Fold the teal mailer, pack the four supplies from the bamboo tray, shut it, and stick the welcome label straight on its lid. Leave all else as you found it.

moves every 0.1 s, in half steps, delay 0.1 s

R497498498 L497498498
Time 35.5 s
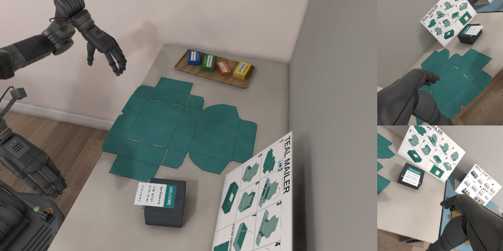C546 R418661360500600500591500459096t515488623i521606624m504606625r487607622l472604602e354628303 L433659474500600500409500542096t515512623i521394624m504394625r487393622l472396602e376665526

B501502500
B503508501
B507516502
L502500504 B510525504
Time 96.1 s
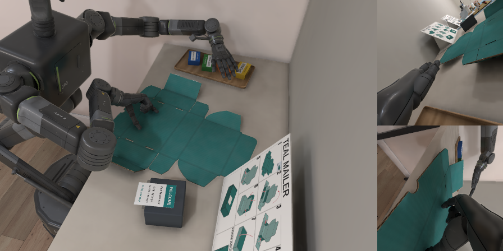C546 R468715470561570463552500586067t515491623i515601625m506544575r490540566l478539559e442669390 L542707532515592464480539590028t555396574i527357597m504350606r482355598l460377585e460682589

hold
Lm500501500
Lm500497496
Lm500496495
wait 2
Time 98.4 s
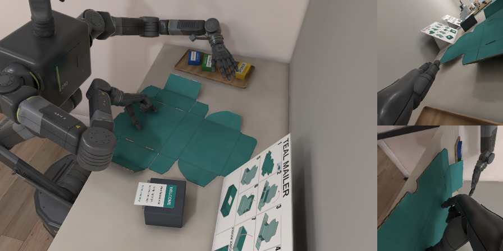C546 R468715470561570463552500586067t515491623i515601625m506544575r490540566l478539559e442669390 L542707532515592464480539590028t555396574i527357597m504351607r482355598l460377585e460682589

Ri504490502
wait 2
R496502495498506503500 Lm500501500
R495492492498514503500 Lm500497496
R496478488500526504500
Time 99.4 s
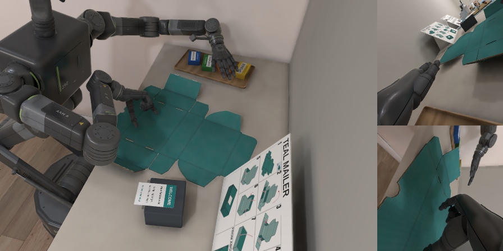C546 R469707465548573450571502570064t517490623i519594627m506544575r490540566l478539559e445667394 L542707532515592464480539590028t555396574i527357597m504350606r482355598l460377585e460682590

R543440440504542512500e498456480
R545450433506540513500e494436471
R546462427504540512500t499500500e490426466
R548478419506540513500e481450461
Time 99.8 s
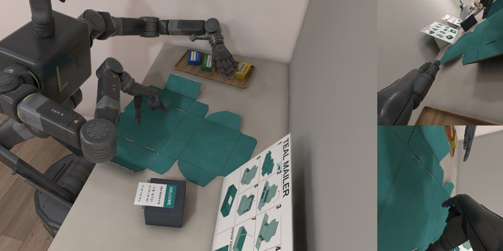C546 R477698453526578443587507548072t516488623i515605624m506544575r490540566l478539559e443656389 L542707532515592464480539590028t555396574i527357597m504350606r482355598l460377585e460682590

R550492413506540513500e479480462
R550502409505540515500
R551504407503540514500
R550502409504540512500 Lm500501500
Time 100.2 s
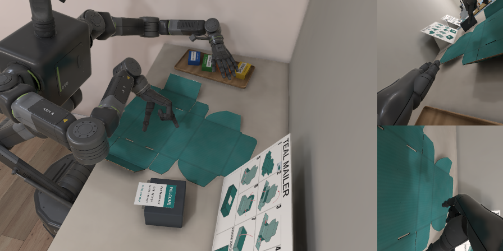C546 R486696436502581442596514524072t515488623i515605624m506544575r490540566l478539559e439654382 L542707532515592464480539590028t555396574i527357597m504350606r482355598l460377585e460682590

R547504409504538512500 Lm500497496
R548504408506538513500 Lm500496495
R549504406506540513500
R549504406504540512500
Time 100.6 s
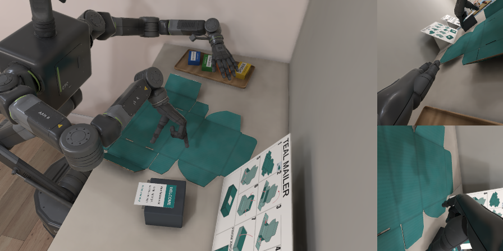C546 R495697419480582447597523498072t515488623i515605624m506544575r490540566l478539559e437655378 L542707532515592464480539590028t555396574i527357597m504350607r482355598l460377585e460682590

R544508412505536510500e502496504
R531518421504528509500
R516528435501520505500 Lm500501500
R500542453501510503500 Lm500497496
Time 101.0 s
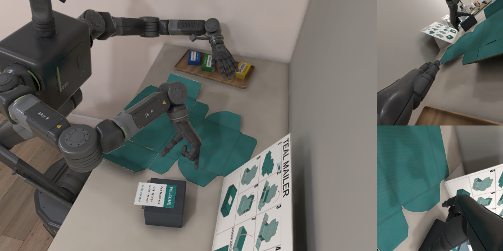C546 R502700403462582456592531477072t515488623i515605624m506544575r490540566l478539559e437656378 L542707532515592464480539590028t555396574i527357597m504350606r482355598l460377585e460681590

R492544470
R491542483
R494532494
R499522502
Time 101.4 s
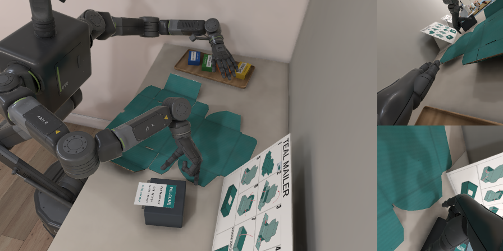C546 R501708397460582458592531475072t515488623i515605624m506544575r490540566l478539559e435660376 L542707532515592464480539590028t555396574i527357597m504350606r482355598l460377585e460681590

R500514504
R505506510501500498500
R510502515504498498500
R519502519508492498500i501501500 Lm500501500
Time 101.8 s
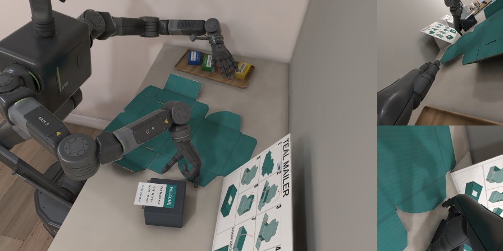C546 R502711399461582458592531475072t515488623i514605624m506544575r490540566l478539559e436661377 L542707532515592464480539590028t555396574i527357597m504350606r482355598l460377585e460681590

R525500520512488496500 Lm500497496
R530500520515486495500 Lm500496495
R530500520516486493500i503502500
R530500520517486494500
